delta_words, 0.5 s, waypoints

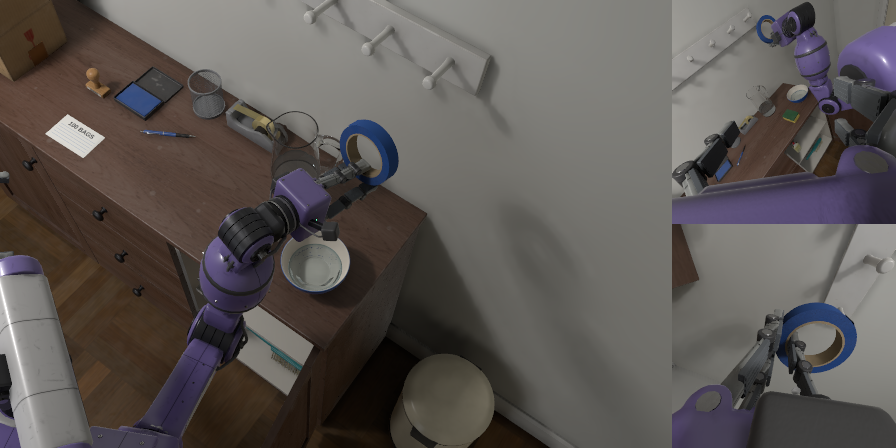R 81 980 674, 73 22 65, 17 -98 14, 14. L -470 937 541, 90 36 26, 19 23 -96, 128. Camera 1733, 4 86 50, 100 -4 0

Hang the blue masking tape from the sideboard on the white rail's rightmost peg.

R right 82 up 78 away 36 tipaway 2 ccw 5 tipright 2 close 13 L right 0 tipaway 0
